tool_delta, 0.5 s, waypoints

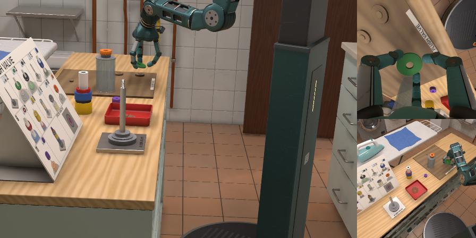R -109 529 2184, -6 100 2, 37 4 -93, 50, tips 0 -39 152, 19 11 148, -34 20 153. Base. Camera 618, 1 32 95, 100 -4 0

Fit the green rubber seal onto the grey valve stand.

R454610471498496469485t500512497i501501500m516491496 B500500500
